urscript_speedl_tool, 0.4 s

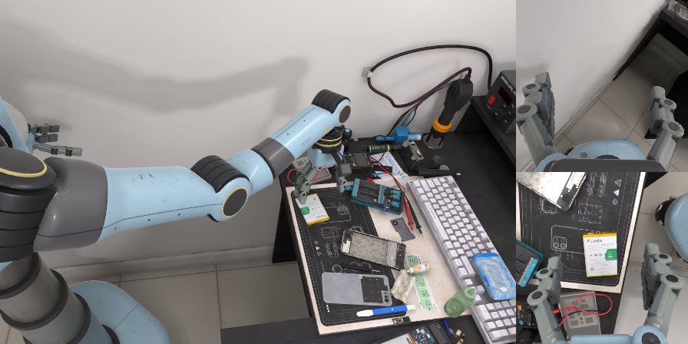R 189 806 598, 3 96 -27, -95 -5 -31, 90. L -436 773 713, 66 54 53, 71 -21 -67, 104. Camera 1656, 4 77 63, 100 -5 0

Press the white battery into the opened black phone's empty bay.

speedl(in_tool([-0.017, -0.004, 0.063, 0.00, 0.00, 0.00]), a=5) # right
rq_move(34) # right
speedl(in_tool([-0.054, -0.014, 0.037, 0.00, 0.00, 0.00]), a=5) # left
rq_move(0) # left
